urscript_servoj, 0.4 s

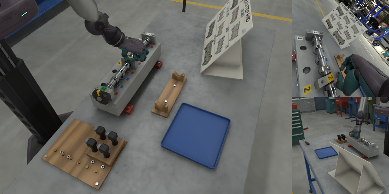R joints -13 57 5 102 -41 -19 17, 547 211 1002, 2 2 -100, 76 65 3, 5, tips 16 32 106, 18 61 108, 7 43 74, -10 40 66, -22 39 60. Torso joints 924. Base. Camera 909 -358 1568, -33 56 -76, 89 45 -5
servoj([-0.2265, 0.9899, 0.0801, 1.7788, -0.7135, -0.3247, 0.3004])
rq_move(242)
set_thumb([0.016, 0.032, 0.106])
set_index([0.018, 0.061, 0.108])
set_middle([0.007, 0.043, 0.074])
set_ring([-0.010, 0.040, 0.066])
set_little([-0.022, 0.039, 0.060])
set_torso([0.924])
set_base([0.000, 0.000, 0.0000])

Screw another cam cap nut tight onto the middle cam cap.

servoj([-0.3009, 0.9762, 0.0438, 1.8142, -0.6329, -0.3500, 0.2800])
rq_move(245)
set_thumb([0.018, 0.033, 0.106])
set_index([0.018, 0.060, 0.107])
set_ring([-0.010, 0.041, 0.065])
set_little([-0.021, 0.039, 0.060])
set_base([0.000, 0.000, 0.0005])
